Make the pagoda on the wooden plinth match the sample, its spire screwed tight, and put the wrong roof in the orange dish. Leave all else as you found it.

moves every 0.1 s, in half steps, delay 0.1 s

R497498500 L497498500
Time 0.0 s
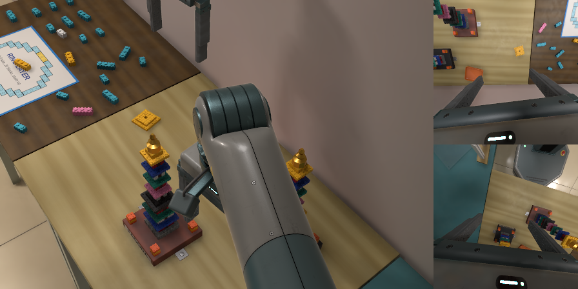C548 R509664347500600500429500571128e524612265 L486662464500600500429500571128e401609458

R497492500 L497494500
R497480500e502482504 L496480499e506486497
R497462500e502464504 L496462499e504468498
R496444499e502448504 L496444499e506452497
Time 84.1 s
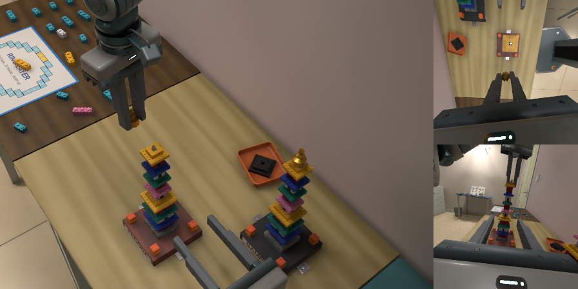C548 R497691370438500578578500562063e523645247 L469664409500600500435500424023e398565444

L545452425500492500500e545470419
L537472439e538478432
L523496461499496499500e531490452
L513512477e523498469
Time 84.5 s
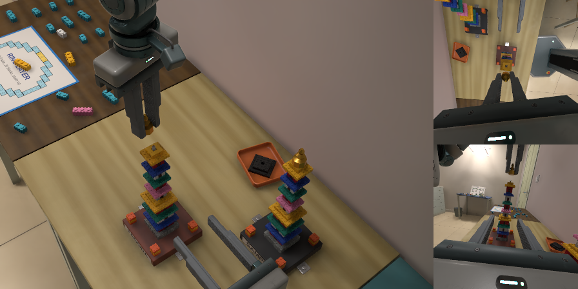C548 R497691370438500578578500562063e523645247 L477654395499600500438500421023e405559430

L504520490
L500518497
R497496500
L497504500
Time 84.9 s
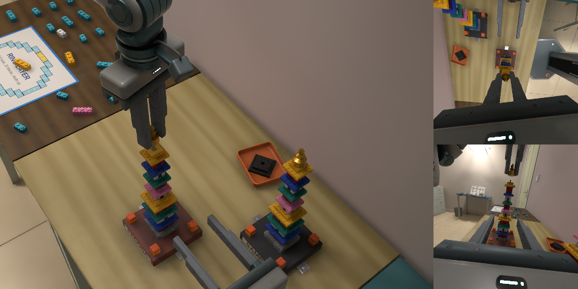C548 R497691370438500578578501562063e523645247 L479657392500600500439500421023e407558427

hold
hold
hold
L497500500500502500500
L497504500500506500500
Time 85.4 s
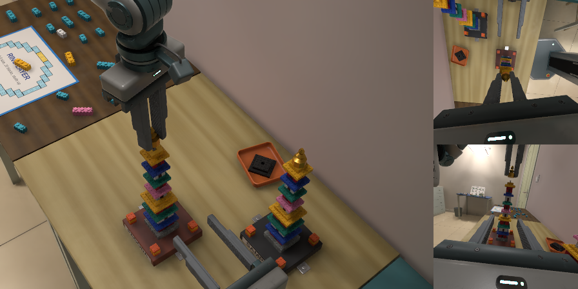C548 R497691370438500578578501562063e523645247 L479658392500600500439500421023e407559427

L499508501500508500500
L499512501501510499500
L499512501
L497510500
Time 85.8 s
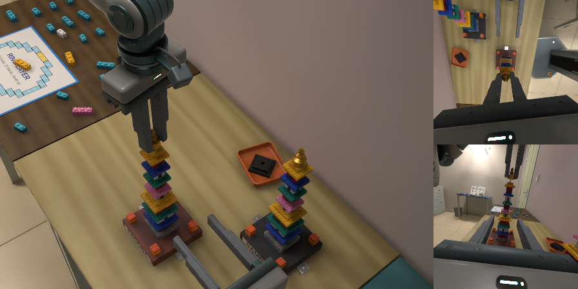C548 R497691370438500578578501562063e523645247 L480660393500600500435500424023e408560428

L497508500
L497506500500500500500
hold
L497502500500508500500
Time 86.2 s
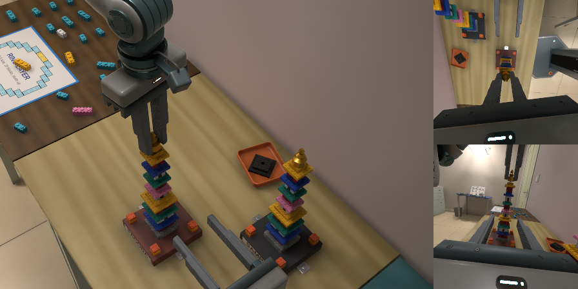C548 R496691370438500578578500562063e523645247 L479661393500600500434500425023e409560428

L497502500500550500500
L497502500500598500500e510540536
L497502500500632500500
L497502500500646500500e515560549
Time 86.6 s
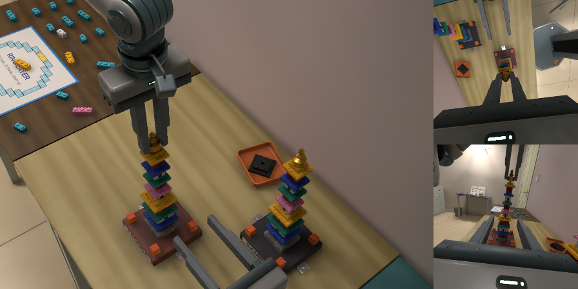C548 R497691370438500578578501562063e523645247 L479661393500600500413500452023e409563431

L497502500500650500500
L497504500500650500500e514562543
L497504500500650500500
L497504500499650501500e515560533
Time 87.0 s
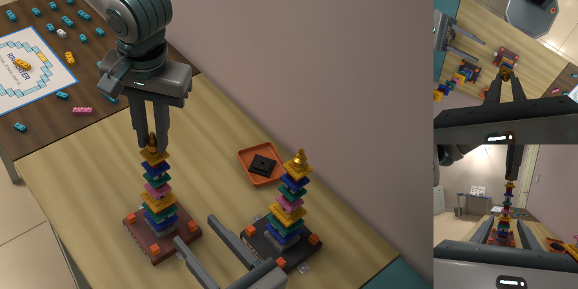C548 R497691370438500578578501562063e523645247 L479661393500600501407500537023e411573439

L497504500499650501500
L497504500499650501500e514556526
L497504500500650500500
L497504500500650500500
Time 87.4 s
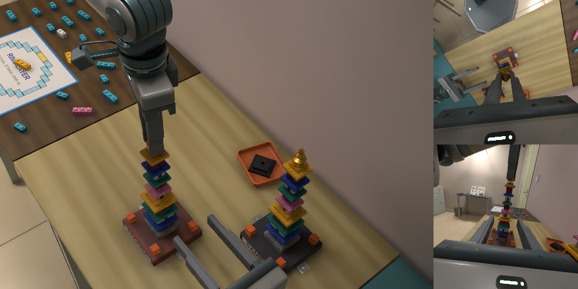C548 R497691370438500578578500562063e523645247 L480661393500600500471500596023e413582445

L497504500500648500500e513552518
L497504500500646500500
L497504500500644500500
L496504502500644500500e513544509
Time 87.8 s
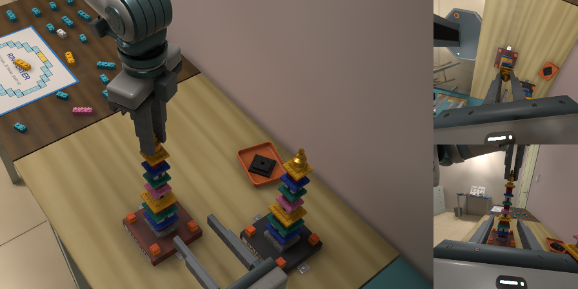C548 R497691370438500578578501562063e523645247 L479661392500600500556500583023e414590448

L496504502500644500500
L496504502500644500500
L496504502500642500500e513538504
L497504500500642500500
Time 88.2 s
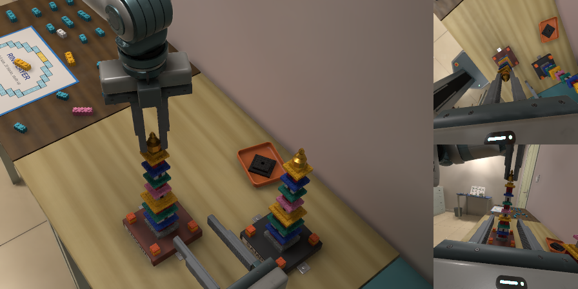C548 R497691370438500578578501562063e523645247 L479661392500600500599500512023e416597450

L497504500500642500500
L497504500500644500500
L499504501500644500500e510532501
L499504501500644500500
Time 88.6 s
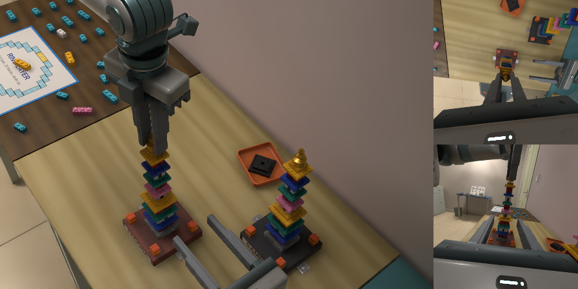C548 R496691370438500578578501562063e523645247 L479661392499600500574500433023e418603450

L499504501501644499500
L499504501500642500500
L499504501500626500500e508528500
L499504501500582500500
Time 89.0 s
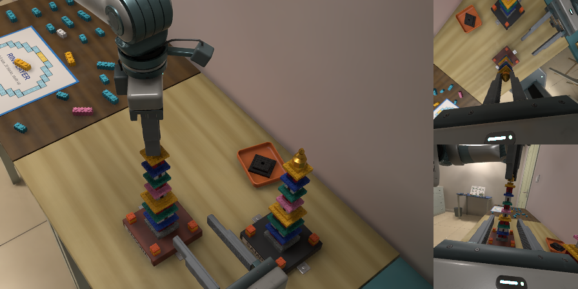C548 R496691370438500578578501562063e523645247 L479661392499600500499500400023e419608450

hold
hold
hold
hold
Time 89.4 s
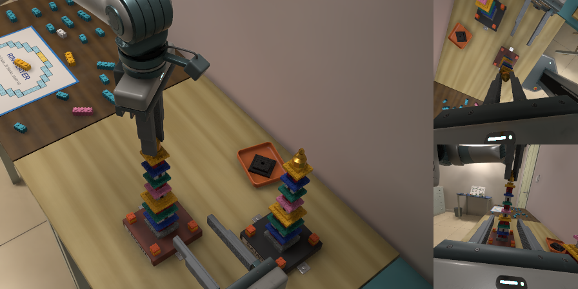C548 R496691370438500578578501562063e523645247 L479661393500600500473500404023e420609450

L497498500
hold
hold
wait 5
L497500500500454500510e491464497
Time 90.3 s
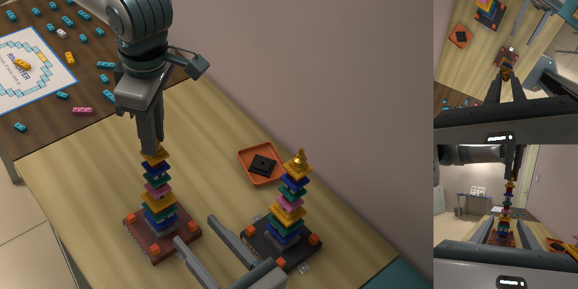C548 R497691370438500578578501562063e523645247 L479661393500600500473500404023e420609451

L497502500500406500500
L497502500501370499500e490454496
L497500500501362499500
L497498500500360500500e494468495
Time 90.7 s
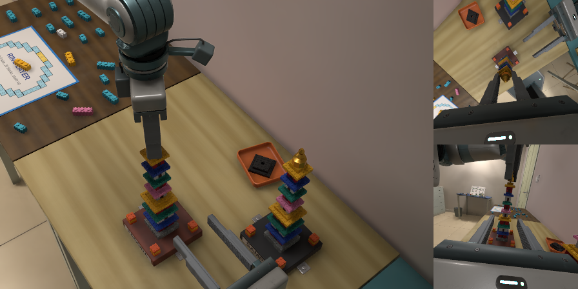C548 R497691370438500578578500562063e523645247 L479662392499600500527501404033e418604450

L497498500499360499500
L497498500499364499500e493466493
R497498500 L497498500500368500500
L497496500500368500500e498480493
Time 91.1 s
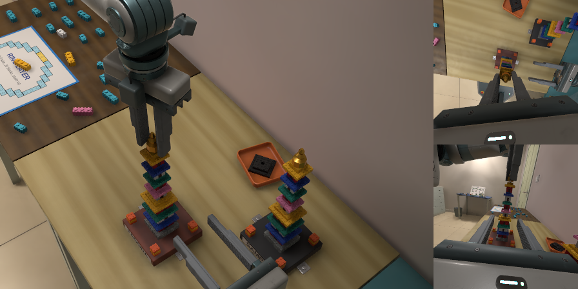C548 R497691370438500578578501562063e523645247 L479662393500600500589500455033e417598450

L499496499500362500500
L496498499500356500500
L496498499500354500500e494466489
L497498500500354500500
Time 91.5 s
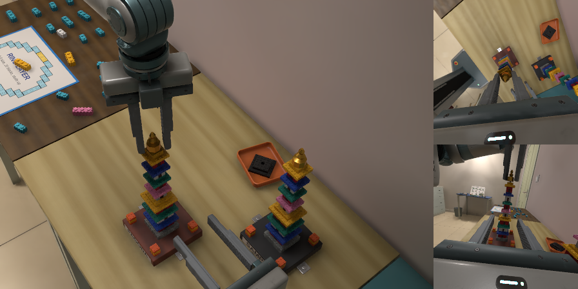C548 R497691370438500578578501562063e523645247 L479662392500600500593500536033e416594449

L497496500500354500500e492456482
L497498500500352500500
L497498500500352500500e492454479
L497498500500352500500
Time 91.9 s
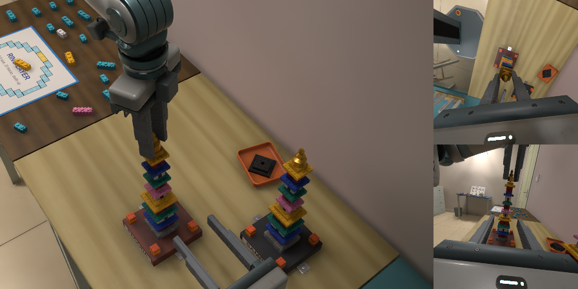C548 R497691370438500578578501562063e523645247 L480661392500600500531500595033e414586446

L497496500500354500500e492450473
L497496500500354500500
L497496500500352500500e490448466
L497498500500352500500
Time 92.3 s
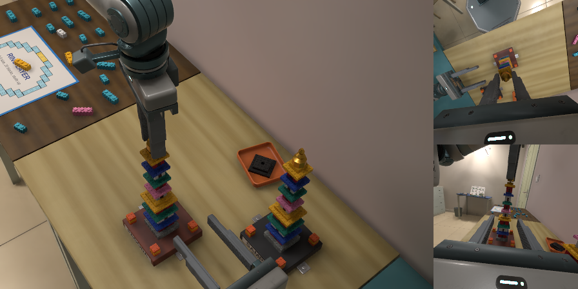C548 R497691370438500578578501562063e523645247 L480661393500600500446500584033e412577442

L497498500500352500500e493448458
L497498500500354500500
L496496502501354499500e492446449
L496496499501354499500
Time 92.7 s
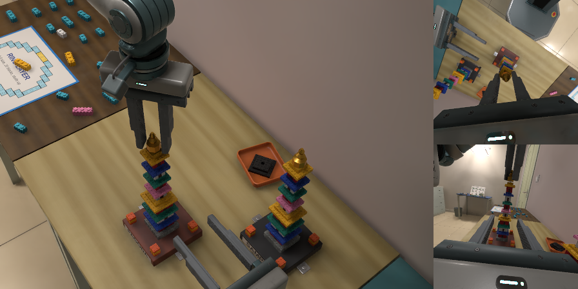C548 R497691370438500578578501562063e523645247 L480661392500600500401500511033e410568435

L496496499501352499500e495446438
L497498500500374500500
L496498502500422500500
hold
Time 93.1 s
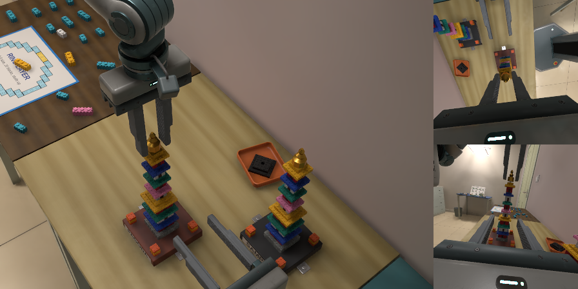C548 R497691370438500578578500562063e523645247 L480661392500600500424500435033e409558425

hold
L497498500
hold
L499498499499522499480
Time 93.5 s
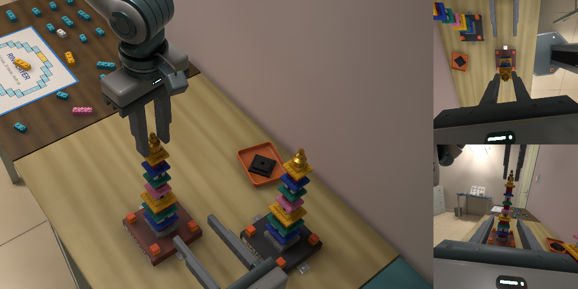C548 R497691370438500578578501562063e523645247 L479661393499600500429500429033e409557424

L497498500499568499500e505526530
L497498500500614500500
L497498500500640500500
L497498500500648500500e512560558
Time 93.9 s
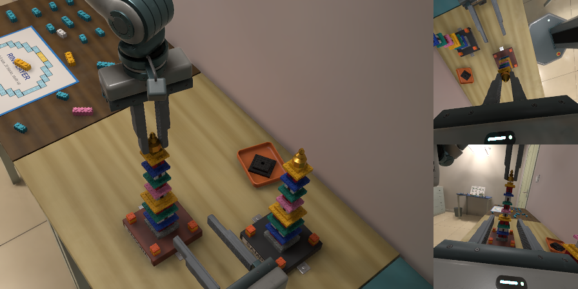C548 R497691370438500578578501562063e523645247 L479661392500600501406500466023e409560428

L497498500499648499500
L497498500499648499500e513560548
L497498500500648500500
L497498500500648500500e514560538
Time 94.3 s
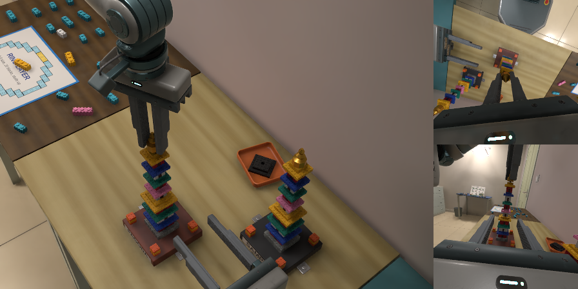C548 R497691370438500578578501562063e523645247 L479661392500600500415500552023e411570437

L497498500500648500500e514558532
L497498500499648501500
L497498500499650501500e515556525
L497498500499650501500
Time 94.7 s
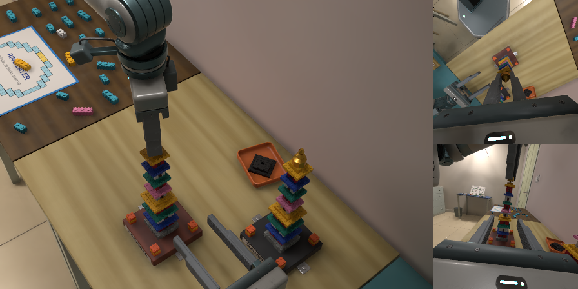C548 R497691370438500578578501562063e523645247 L479661392500600500487500599023e412580444

L499498499500650500500e513548518
L499498499499648499500
L499498499499644499500e513546512
L499498499499642499500
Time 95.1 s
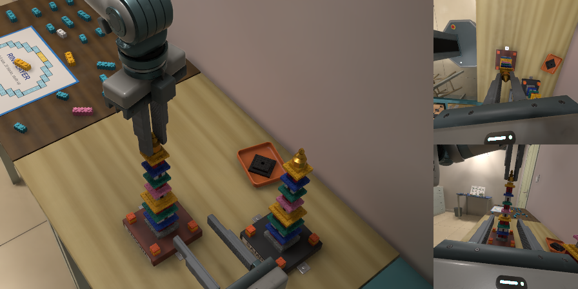C548 R497691370438500578578501562063e523645247 L479661393500600500570500572023e414589447

L499498499500642500500e512540508
L497498500500642500500
L497498500500642500500e512538505
L497498500500642500500
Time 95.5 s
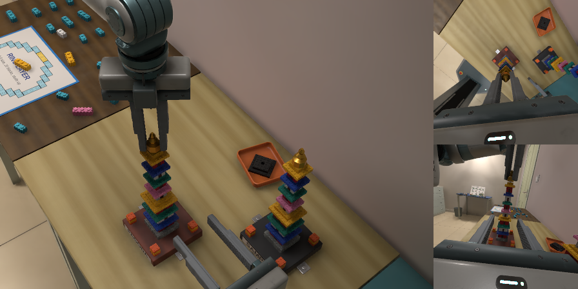C548 R497691370438500578578501562063e523645247 L479661393500600500600500494023e416596449

L497498500500642500500e511534502
L497498500500642500500
L497498500500642500500e510530501
L497498500500642500500
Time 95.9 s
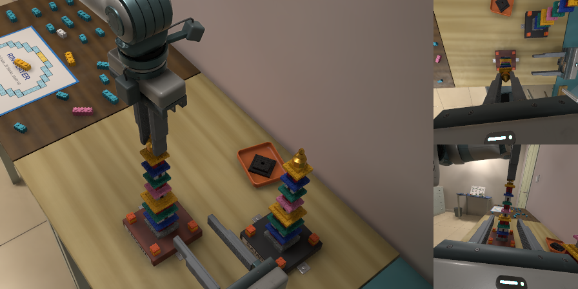C548 R497691370438500578578501562063e523645247 L479661393500600500561500421023e417602450

L497498500500642500500
L497498500500638500500e510528498
L497498500500604500500
L497498500500558500500
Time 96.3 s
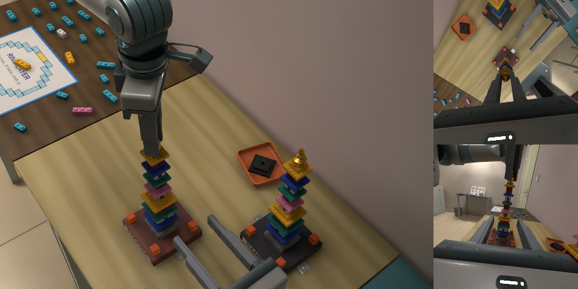C548 R497691370438500578578501562063e523645247 L480661392500600500482500402023e419607451

hold
hold
hold
L497498500500452500510e491456495
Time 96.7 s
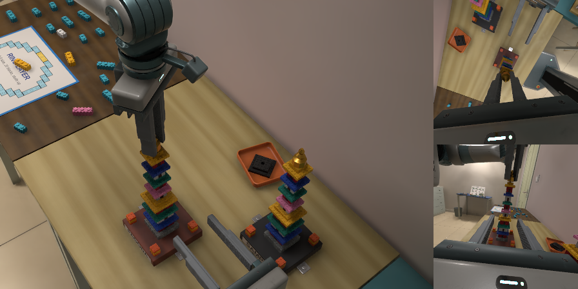C548 R497691370438500578578501562063e523645247 L480661392500600500467500406023e419608451

L497498500500404500500
L497498500500370500500e488444492
L496498499500360500500
L497498500500358500500
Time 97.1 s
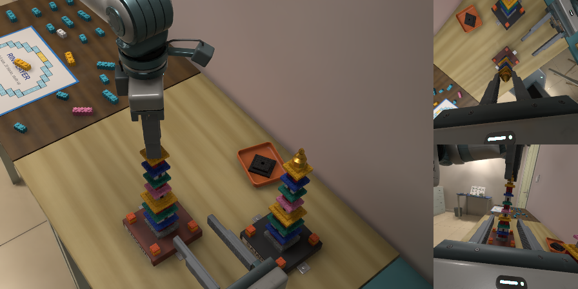C548 R497691370438500578578501562063e523645247 L480661392500600500520500402033e417601450

L496498502500358500500e494468492
L497498500500362500500e497480494
L497498500500368500500
L496498499500372500500
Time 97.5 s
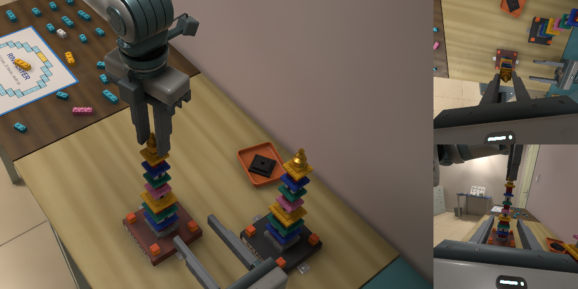C548 R497691370438500578578501562063e523645247 L480661393500600500587500450033e416595449

L496498499500368500500e495470490
L496498499500362500500
L497498500500356500500e492458485
L497498500500354500500
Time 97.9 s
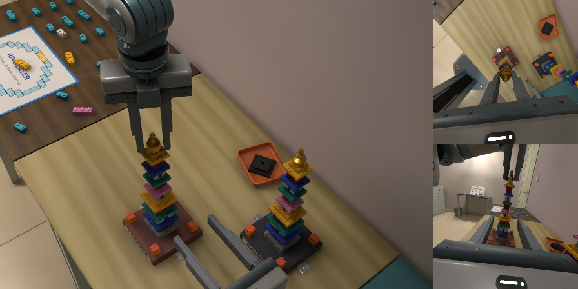C548 R497691370438500578578501562063e523645247 L479661392500600500596500528033e415591448

L497498500500352500500e492456479
L497498500500352500500
L497498500500352500500e492452473
L497498500500352500500
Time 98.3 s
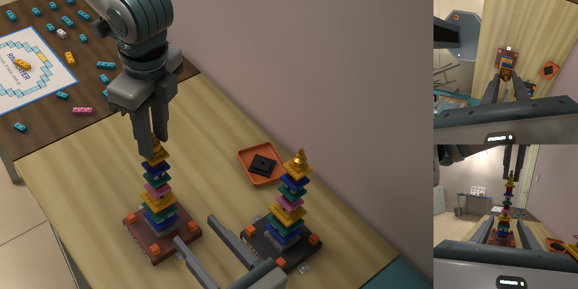C548 R497691370438500578578501562063e523645247 L479662392500600500539500592033e413583445

L497496500500350500500e492448468
L497498500500350500500
L497496500500350500500e491446459
L497498500501352499500
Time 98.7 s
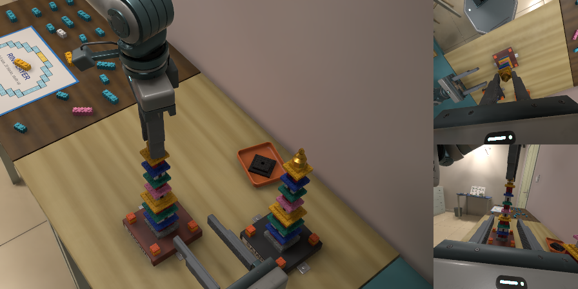C548 R497691370438500578578500562063e523645247 L480662392500600500452500587033e411574440

L497498500501352499500e492444449
L497498500500352500500
L497498500499352499500e495448441
L497498500499352499500
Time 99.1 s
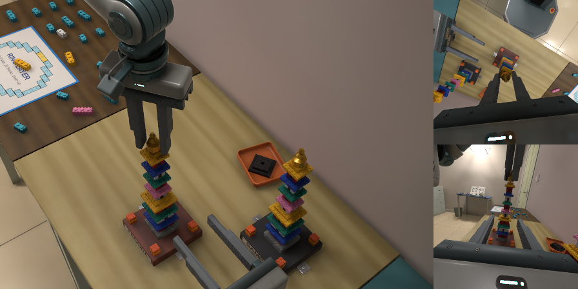C548 R497691370438500578578500562063e523645247 L479661392500600500401500517033e410564431

L497498500501352499500
L497496500500366500500e500458432
L497496500500410500500
hold
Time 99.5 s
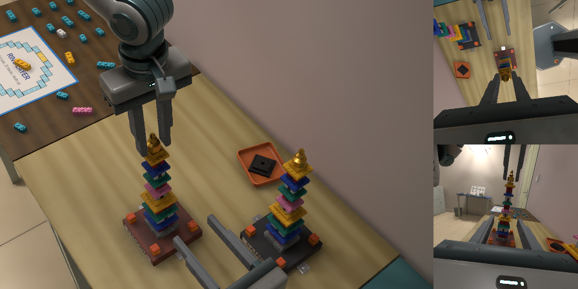C548 R497691370438500578578500562063e523645247 L480661392500600500422500437033e408555420

hold
hold
hold
L496498499501550499480
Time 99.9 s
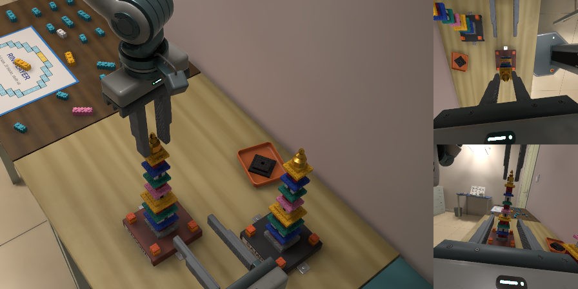C548 R497691370438500578578501562063e523645247 L480661393500600500429500429033e408553417

L496498499501600499500
L497500500500636500500e510552572
L497500500500646500500
L497500500500650500500e512560563
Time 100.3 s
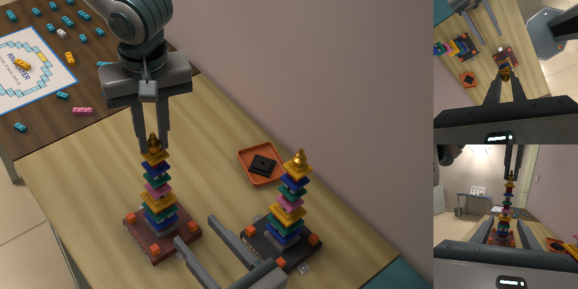C548 R497691370438500578578501562063e523645247 L479661392500600500402500478023e409557424

L497500500500650500500
L497500500499650501500e513564553
L497500500499648501500
L497500500500648500500e516562542
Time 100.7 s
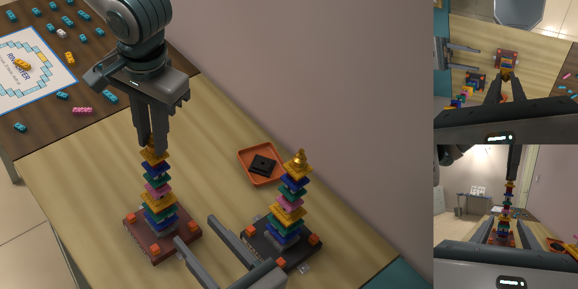C548 R497691370438500578578501562063e523645247 L479661392500600500422500563023e410567435

L497500500500648500500
L497500500500650500500e515558533
L497500500500650500500
L497500500500648500500e516554523
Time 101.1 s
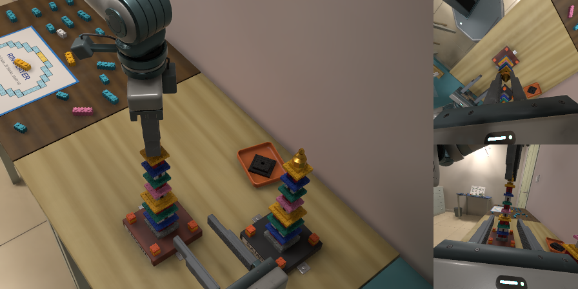C548 R497691370438500578578501562063e523645247 L479661392500600500501500600023e412577442

L499500499500648500500
L499500499500648500500e515550516
L499500499500648500500
L499500499500646500500e515546511
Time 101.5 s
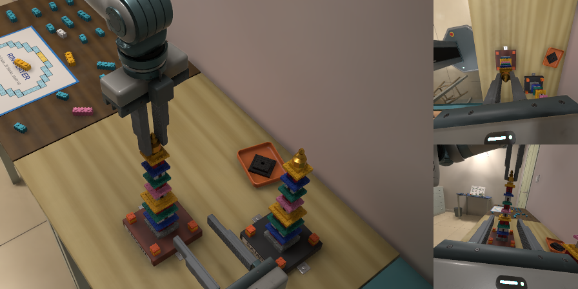C548 R497691370438500578578501562063e523645247 L479661393500600500579500562023e414586447

L499500499500644500500
L497500500500644500500e513542509
L497500500500642500500
L497500500500642500500e512536505
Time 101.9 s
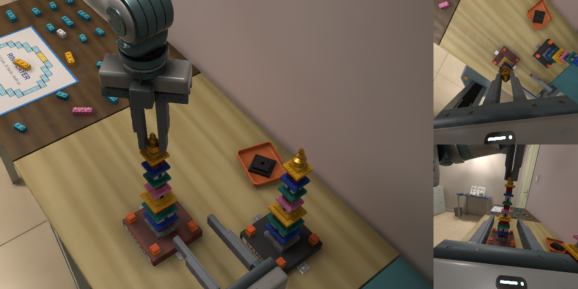C548 R497691370438500578578501562063e523645247 L479661393500600500598500480023e416594449

L497500500500642500500
L497500500500642500500
L497500500500642500500e511536502
L497500500500642500500
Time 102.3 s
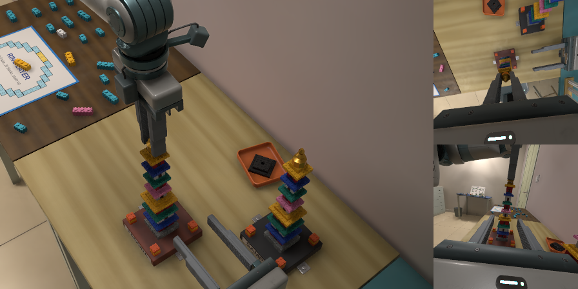C548 R497691370438500578578501562063e523645247 L480661393500600500549500413023e417600450

L497500500500642500500e507526501
L497500500500616500500
L497500500500572500500
hold
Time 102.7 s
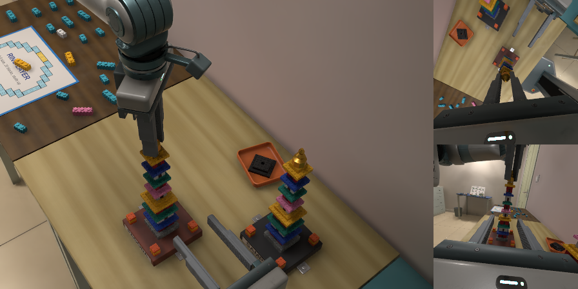C548 R497691370438500578578501562063e523645247 L480662392500600500474500404023e418605450

hold
hold
hold
L497500500500452500510e494474497
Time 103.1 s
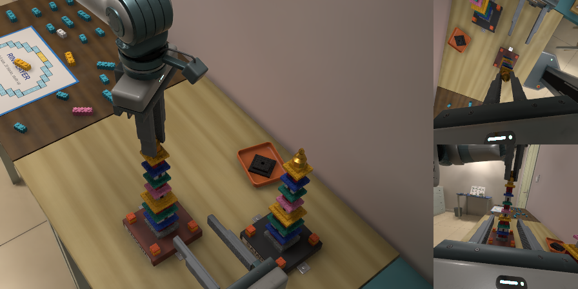C548 R497691370438500578578500562063e523645247 L480662392500600500466500406023e419606450

L497500500500404500500
L497500500500368500500
L496498499500360500500e495470493
L496496499500358500500
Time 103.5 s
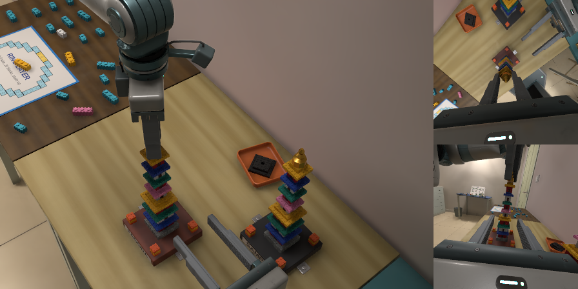C548 R497691370438500578578501562063e523645247 L480662393499600500520500402033e418601450

L497496500500358500500e493462490
L497496500500358500500
L497498500501358499500
L496498499500356500500e492460488
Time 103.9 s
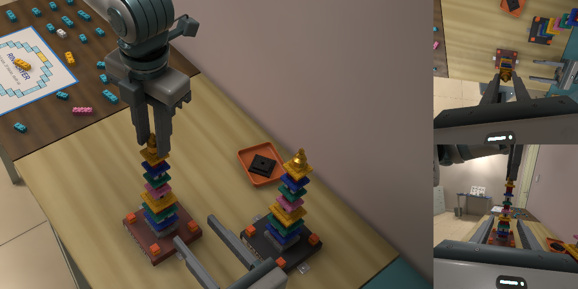C548 R497691370438500578578501562063e523645247 L480662393499600500587500451033e416595449

L497498500500354500500
L497498500500352500500
L497498500500352500500e492458482
L497498500500352500500
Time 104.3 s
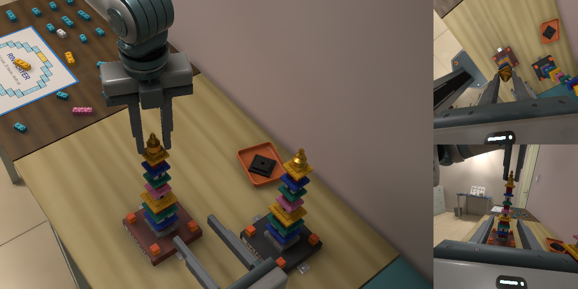C548 R497691370438500578578501562063e523645247 L480662392500600500593500536033e414588447

L497496500500352500500e491450475
L497496500500352500500
L497496500500350500500e492448468
L496498499500350500500
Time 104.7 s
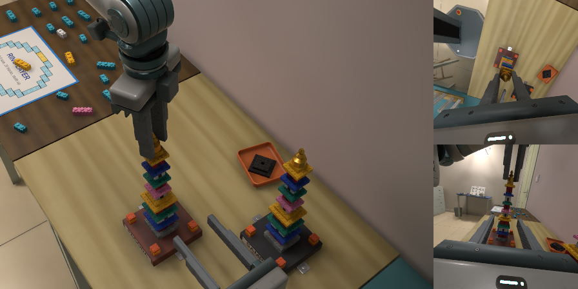C548 R497691370438500578578501562063e523645247 L480662392500600500530500595033e412579443

L496498499500350500500e493446461
L496498499500352500500
L497496500500352500500e494446451
L497498500500352500500
